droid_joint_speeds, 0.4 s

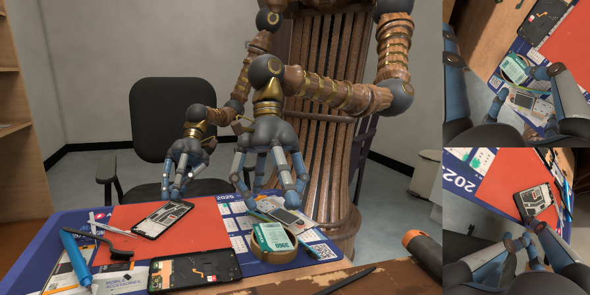R joints 51 19 -62 93 24 -56 71, 810 -191 656, 68 26 -69, 46 -88 12, 0, tips 0 27 161, 33 5 189, -1 36 190, -32 4 190. L joints 12 46 -54 76 13 -97 163, 841 93 739, 34 24 -91, 58 -82 0, 57, tips 0 38 179, 142 0 161, 0 -38 179, -144 0 159. Torso joints 245. Camera 1276 240 1006, -81 -50 -31, -53 85 1

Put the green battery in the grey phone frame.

[0.00, 0.00, 0.00, 0.00, 0.00, 0.00, 0.00, 1.00, 0.000, 0.000, 0.000, 0.000, 0.000, 0.000, 0.000, 0.000, 0.000, 0.000, 0.000, 0.000, -0.08, 0.09, 0.16, -0.31, 0.21, 0.07, -0.08, 0.71, 0.000, 0.000, 0.000, -0.004, 0.000, 0.003, 0.000, 0.000, 0.000, 0.000, 0.000, 0.000, 0.000]
